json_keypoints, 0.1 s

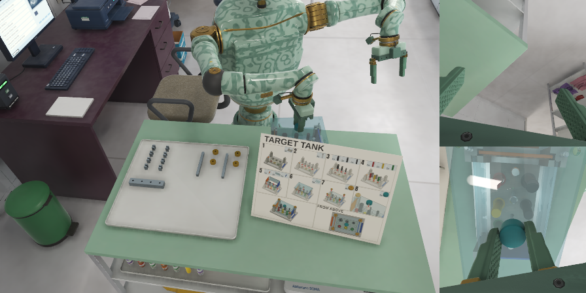R 482 -6 155, 0 0 -100, -100 4 0, 29. L 428 378 231, 38 0 -92, 0 100 0, 110. Base. Camera 1312 -477 1056, -67 13 -73, 28 96 -8
{"right": {"points": [482.0, -6.2, 274.7, 506.4, -6.8, 154.7, 457.7, -5.0, 154.7]}, "left": {"points": [382.2, 378.7, 341.5, 428.1, 443.4, 230.4, 428.5, 313.4, 231.0]}, "base": [0.0, 0.0, 0.000]}

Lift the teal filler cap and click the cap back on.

{"right": {"points": [478.6, -15.6, 282.2, 488.6, -15.6, 162.2, 468.6, -14.9, 162.2]}, "left": {"points": [381.7, 378.4, 341.8, 427.7, 443.1, 230.8, 428.1, 313.1, 231.3]}}
